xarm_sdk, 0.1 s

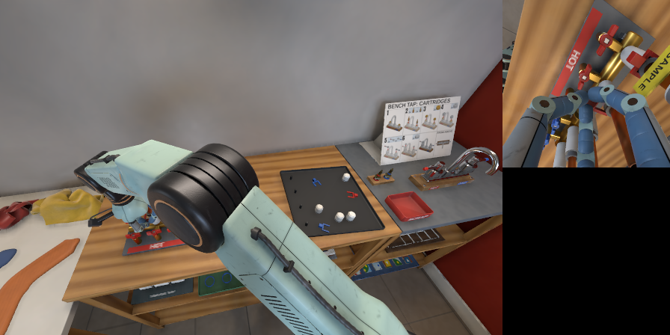R 425 470 990, 6 0 -100, 100 -1 6, 4, tips 0 -5 145, 11 5 146, -12 6 146. Base. Head -11 45. Camera 50 195 1561, 69 -13 -71, -18 -98 0
arm.set_servo_cartesian([425.5, 469.7, 989.5, 176.7, 0.2, 89.4])
arm.set_gripper_position(25)
arm.move_thumb(0.0, -5.1, 145.0)
arm.move_index(10.8, 5.0, 145.7)
arm.move_middle(-11.7, 6.3, 145.7)
base.move(0.0, 0.0, 0.0)
head.move(-10.6, 45.1)

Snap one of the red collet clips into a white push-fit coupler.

arm.set_servo_cartesian([426.5, 470.1, 986.4, 176.7, 0.1, 89.5])
arm.set_gripper_position(0)
arm.move_thumb(0.0, 1.9, 141.0)
arm.move_index(-4.2, -0.2, 137.7)
arm.move_middle(4.2, 1.2, 136.7)
base.move(0.1, 0.1, 0.0)
